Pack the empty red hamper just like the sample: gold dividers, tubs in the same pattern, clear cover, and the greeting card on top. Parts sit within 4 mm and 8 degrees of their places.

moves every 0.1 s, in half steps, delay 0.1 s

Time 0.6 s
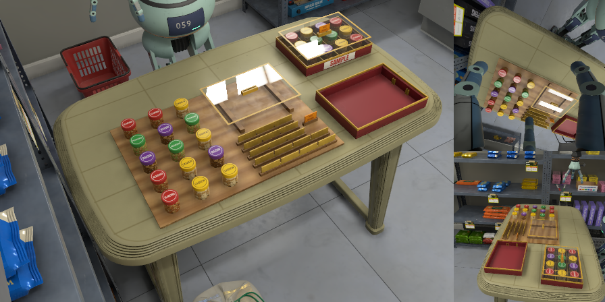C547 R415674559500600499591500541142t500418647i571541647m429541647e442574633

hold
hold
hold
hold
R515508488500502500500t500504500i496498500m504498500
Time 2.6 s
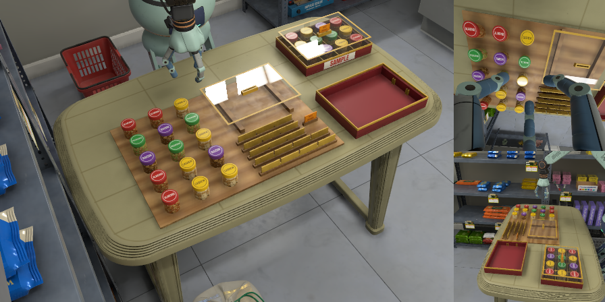C547 R469705516499600501600501507054t500457647i527516647m473516647e457601591

R574542442498512499500t500512500i489494500m511494500
R572542442498512499500t500512500i490494500m510494500
R567540446498512499500t500512500i495497500m505497500
R563538449500512498500t500513500i496497500m504497500
R551530458500510498500t500507500i498499499m502499499
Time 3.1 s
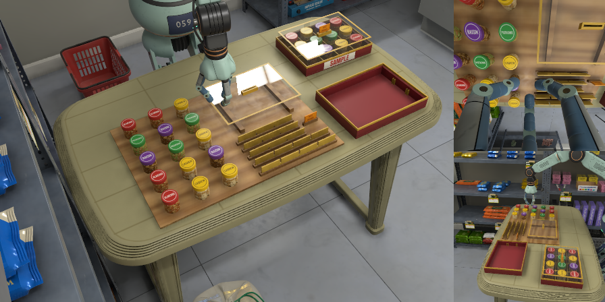C547 R488716501500600501600500495024t500476647i516509647m484509647e466622579

R542526464498508499500t500508497i487492494m513492494
R530518474498506500500t500504500i499499500m501499500
R522514482498504500500t500508497i491495495m509495495
R512508489t500501501i505503502m495503502
hold
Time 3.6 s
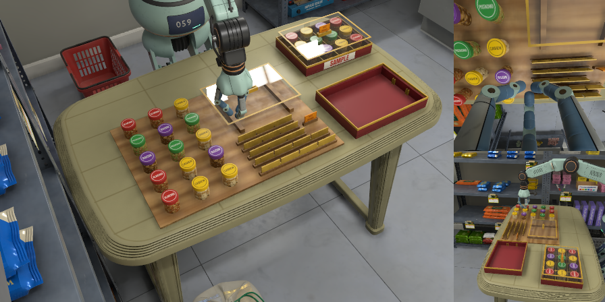C547 R496721495499600500600501490005t500486645i508505644m492505644e470637575

hold
hold
B503502501
B513508504
B525517508
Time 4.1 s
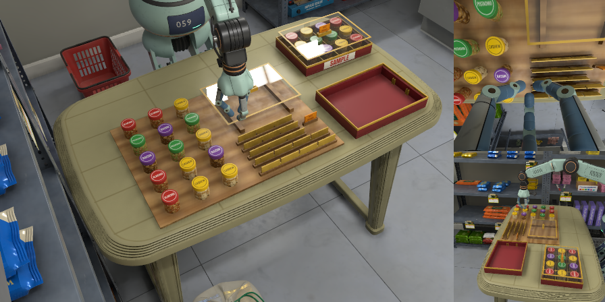C547 R498721494500600499600500491015t500484646i513508646m487508646e472636574

B536524512
B542528514
R502502500 B543529514
B539526513
B529520510
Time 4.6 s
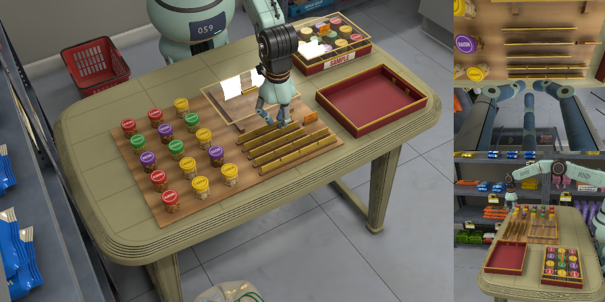C547 R529722483500600500600500496015t500484646i513508646m486508646e498636562

B518512506
hold
hold
hold
hold
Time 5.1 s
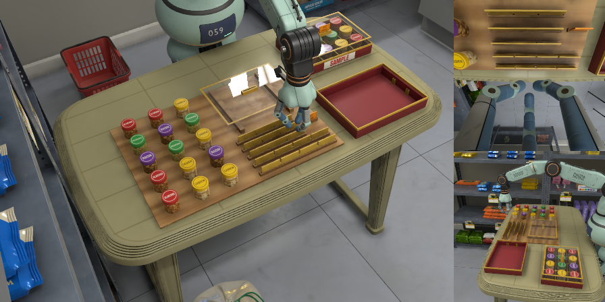C547 R535721481500600500600500497015t500484646i513508646m486508646e504636560

hold
hold
hold
R500520502
R502542501
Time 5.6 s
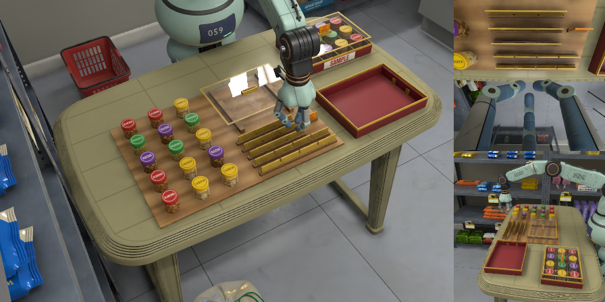C547 R535721481500600500600500497015t500484646i513508646m486508646e504636560

R503562503
R503570503
R503568503
R503556503
R502544501
